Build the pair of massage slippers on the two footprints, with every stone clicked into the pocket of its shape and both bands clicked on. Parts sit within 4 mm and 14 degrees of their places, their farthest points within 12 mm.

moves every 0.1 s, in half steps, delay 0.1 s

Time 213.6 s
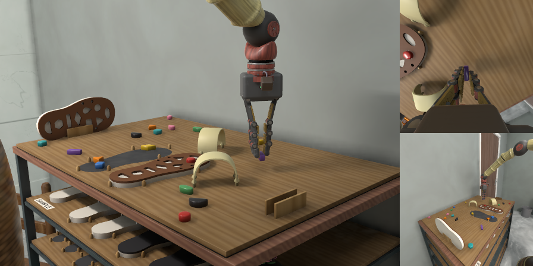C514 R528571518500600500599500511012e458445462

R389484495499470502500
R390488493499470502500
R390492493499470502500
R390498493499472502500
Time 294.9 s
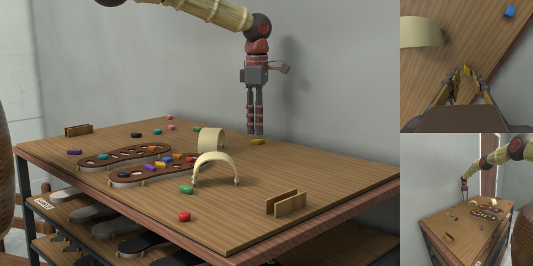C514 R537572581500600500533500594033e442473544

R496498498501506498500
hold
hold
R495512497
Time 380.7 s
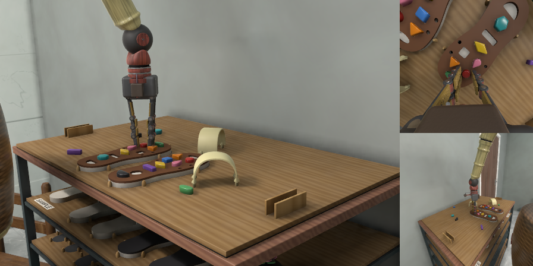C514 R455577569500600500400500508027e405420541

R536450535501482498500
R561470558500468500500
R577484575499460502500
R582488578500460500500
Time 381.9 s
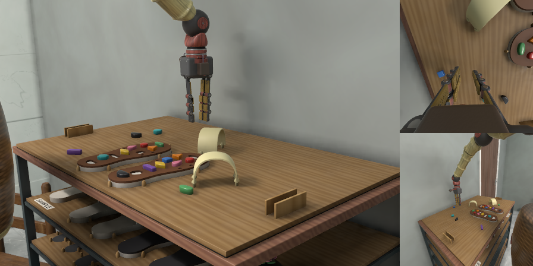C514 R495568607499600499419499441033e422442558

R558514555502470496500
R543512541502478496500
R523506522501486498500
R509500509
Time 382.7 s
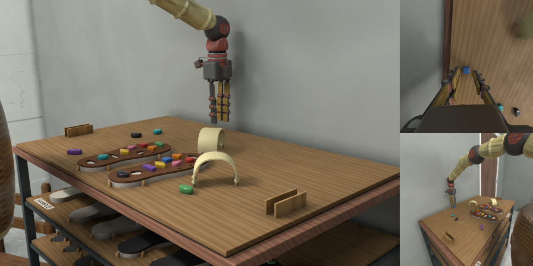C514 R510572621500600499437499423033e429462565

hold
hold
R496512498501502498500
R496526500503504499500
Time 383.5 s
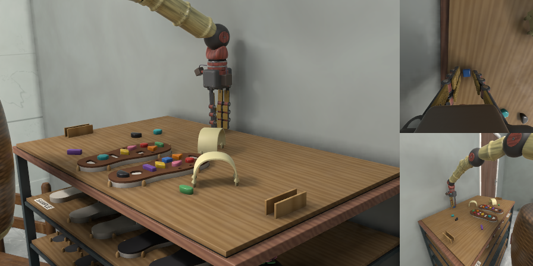C514 R510579621500600500435500424033e430466565

R496494498
R495494497500500500477
hold
hold
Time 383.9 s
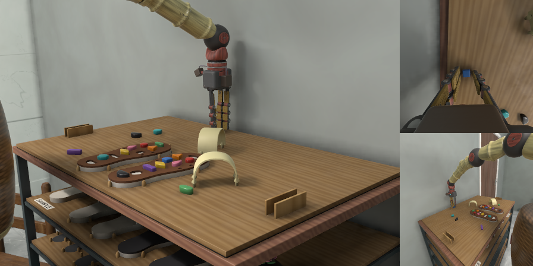C514 R509579621500600500435500424033e430466565

hold
hold
hold
hold
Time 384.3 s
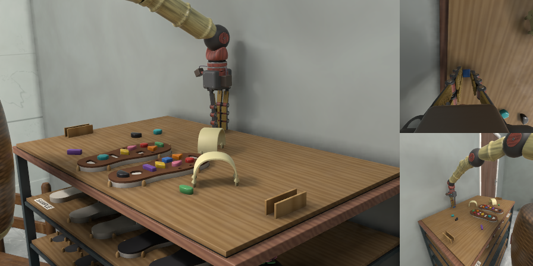C514 R509579621500600500435500424020e430466565

hold
R496492498
R496470498
R493448492
R473444469500502500500
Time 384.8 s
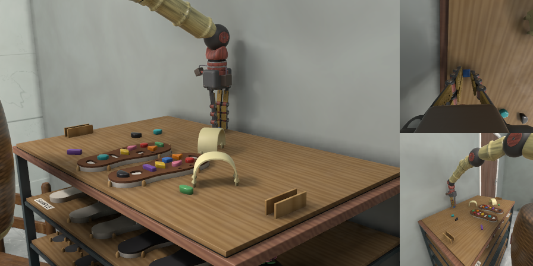C514 R509578621500600500435500424020e430465565

R447456439498506499500
R430468419497506501500
R428472414499506502500
R427482413499506502500
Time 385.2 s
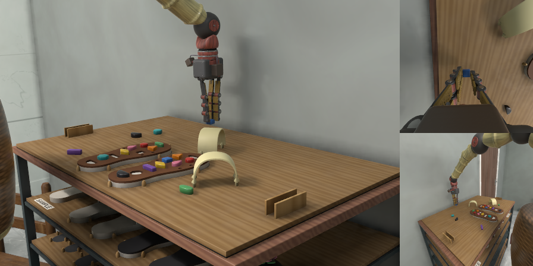C514 R501569611501600500433501426020e424446559

R427486413499506502500
R427490413499506502500
R427492413499506502500
R425498412497506501500
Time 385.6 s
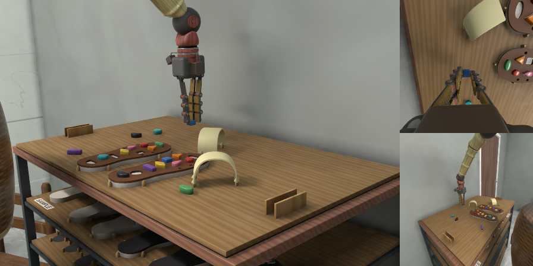C514 R486566593501600501430501429020e416429550

R426502411497506501500
R425508412499506502500
R427510413499506502500
R429514417499506502500
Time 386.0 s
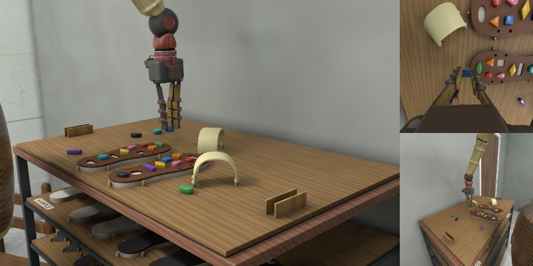C514 R471567575501600501427501432020e409419541

R432516420
R444518433497504501500
R457516450
R474512472
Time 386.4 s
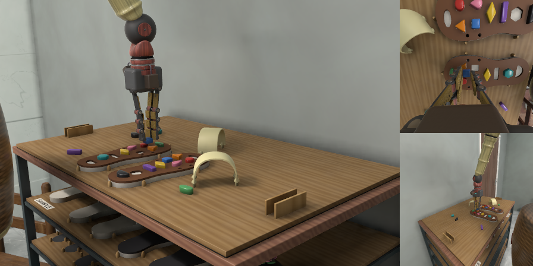C514 R457571558501600501425501434020e404415534

R486506487500502500500
hold
hold
hold
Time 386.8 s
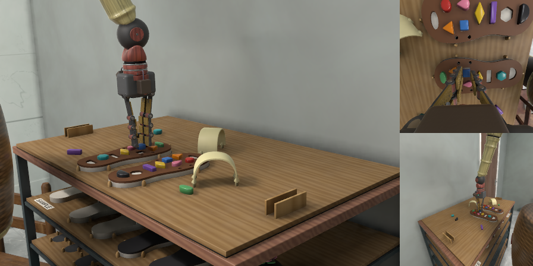C514 R454573555500600500424500435020e404415532

R496502498
R496508500
R496512500
R498512499500498500500
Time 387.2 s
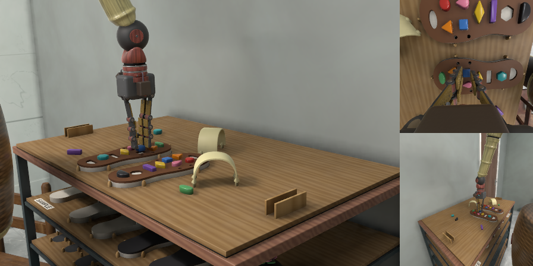C514 R454575555500600500424500435020e405415532

R498514499
R498514499500500500500
R498500499
R496488498
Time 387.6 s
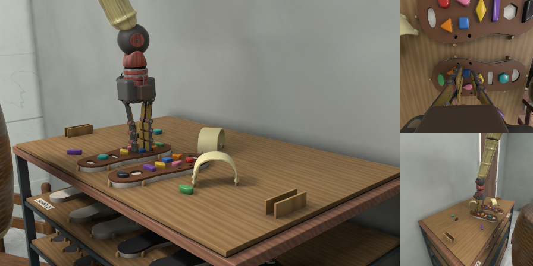C514 R454577555500600500424500435020e406417533

R496486498
hold
R497490501
hold
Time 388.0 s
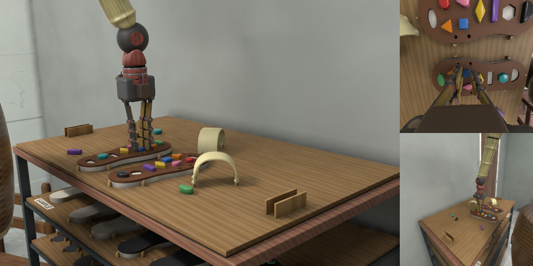C514 R454576555501600500424501435020e405416533

hold
R498496499
hold
hold
R498502499500500500510
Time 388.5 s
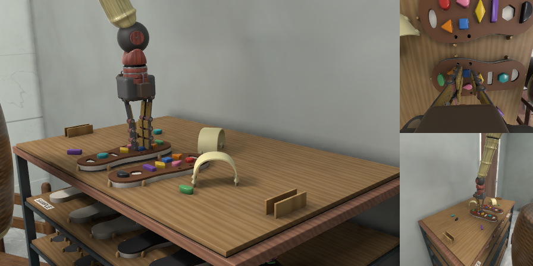C514 R454575555500600500424500435020e405416533

R498508499500500500506
hold
hold
hold
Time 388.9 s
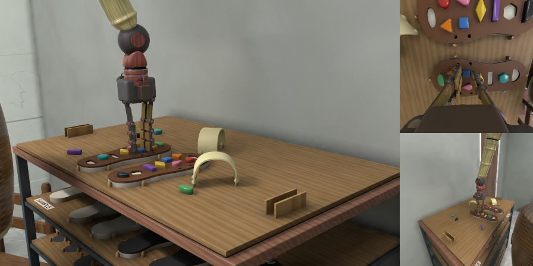C514 R454577555500600500424500435026e406417533

R496498500
hold
hold
hold
hold
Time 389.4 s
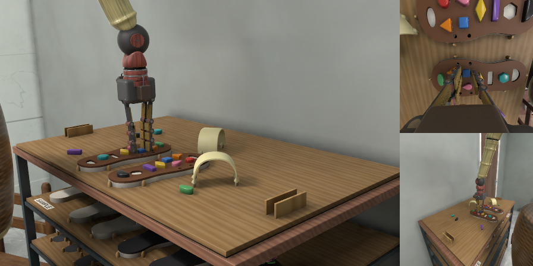C514 R454577555500600500424500435026e406417533

R497474501
R496456509500498500500
R488454543500490500500
R478472578500484500506
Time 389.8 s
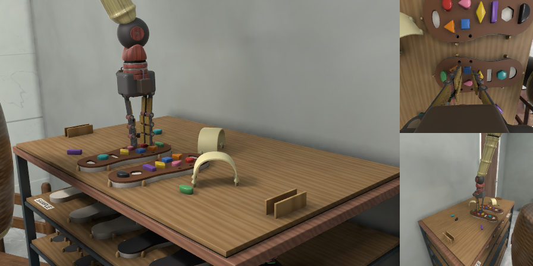C514 R454571556500600500425500434026e404414532

R476482600500482500500
R478486605500480500500
R477490602500480500500
R475494601502480501500
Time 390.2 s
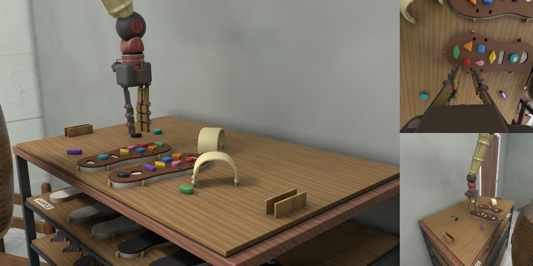C514 R449568576500600499435500424031e399413542

R478498600502480501500
R476504600502480501500
R478510596502480501500
R480512591502482501500
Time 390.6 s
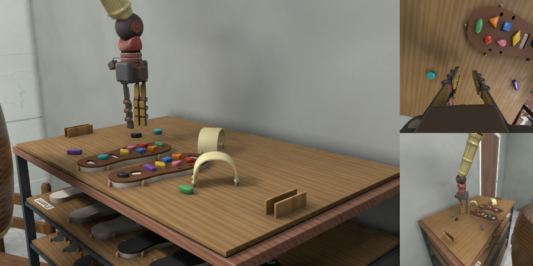C514 R445569597500600499446499416032e397417553

R484512574503486499500
R487512554503490499500
R492506530502494501500
R497500512502496501500
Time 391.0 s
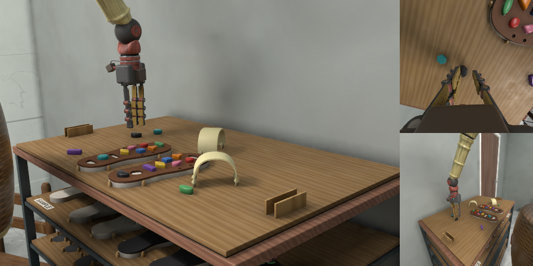C514 R442572612500600499454499411032e396422562

R500498500
hold
hold
hold
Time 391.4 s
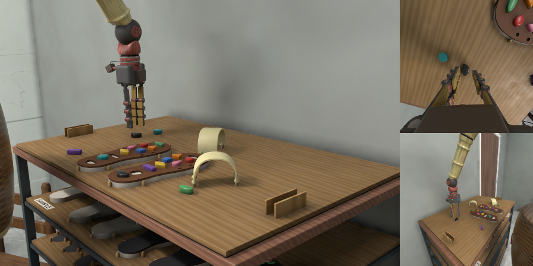C514 R442572613500600500455500411032e396423563

hold
hold
R502496496
R503496495
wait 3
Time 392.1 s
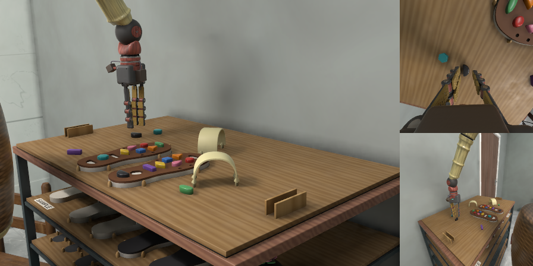C514 R442572612500600500455500411032e396423563

R499514497500502500500
R498528499500504500481
R497534496500504500500
R501524498
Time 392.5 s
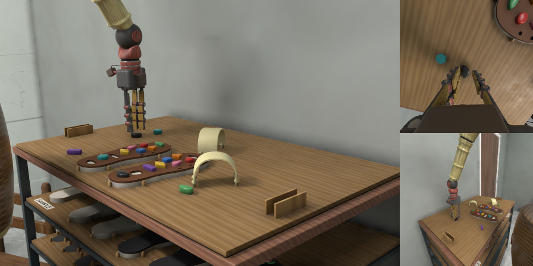C514 R442577613500600499453499411032e397425564

R500514496
R499502497
hold
R499496497500500500487
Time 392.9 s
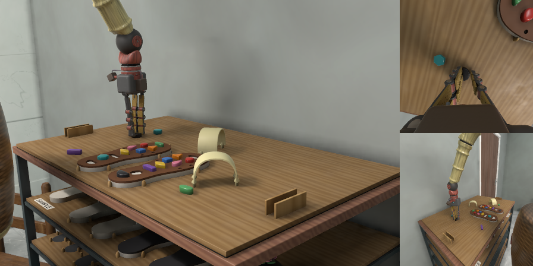C514 R442579613500600500453500412019e398427565

R499496497
R499492497
R499474497
R498454490502502501500
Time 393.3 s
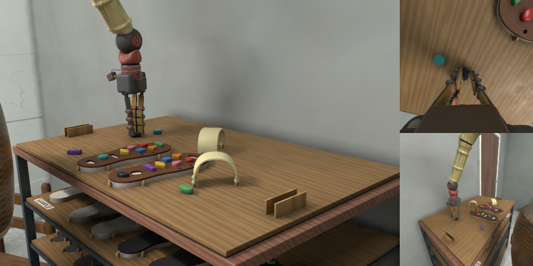C514 R442579612500600499453500412019e398427565

R492446461502506501500
R484454428500510500500
R480466404500514500500
R479474396500514500500
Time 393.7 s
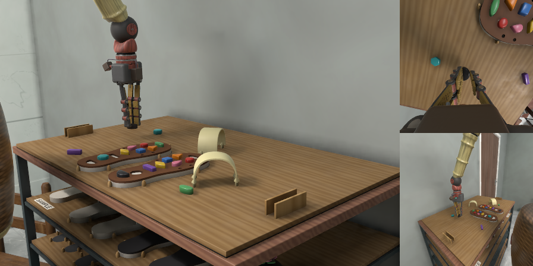C514 R439570603500600501449501414019e395419558

R477482396497514501500
R477486396497514501500
R477490396497514501500
R478494394497514501500
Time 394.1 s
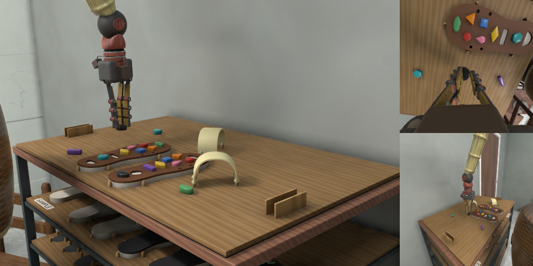C514 R435566582500600501440501420019e391410546

R476498393497514501500
R476504393498512499500
R476508393500512500500
R477512396498514499500
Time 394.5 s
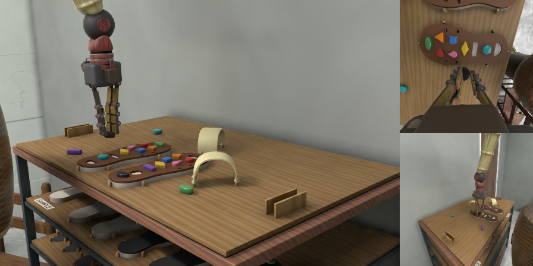C514 R430567560500600501433501426019e389406535

R478514398497514501500
R479516405497512501500
R482518422498510499500
R487518445498508499500
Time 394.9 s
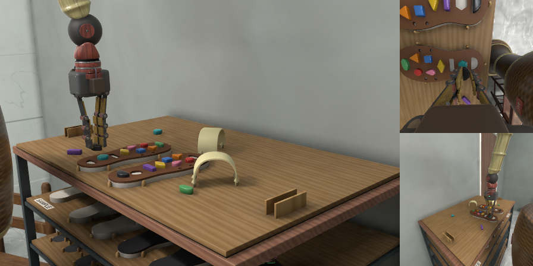C514 R426570540500600501426500433019e389405525

R492514467
R496506485
R498500495
hold
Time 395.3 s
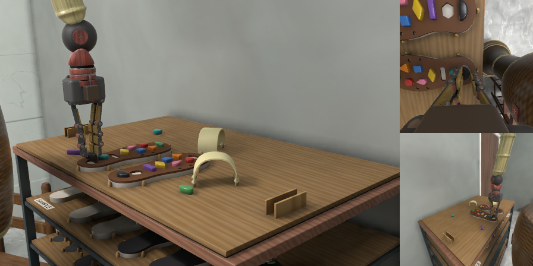C514 R425573534500600500424500434019e391406522

R496498498500502500500
R498496499
hold
hold
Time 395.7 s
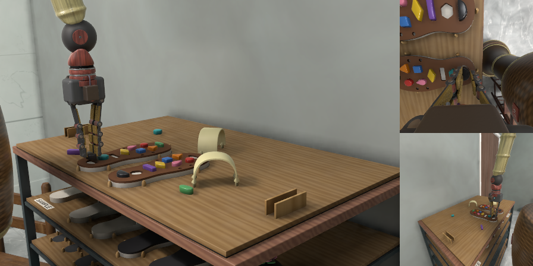C514 R425573534500600500424500435019e391406522

hold
R497498501
R496498503
hold
hold
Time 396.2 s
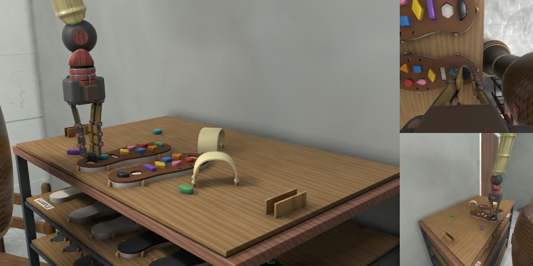C514 R425573535500600500424500435019e391406522

hold
R496502498
R496508498
R496510498
R498512499
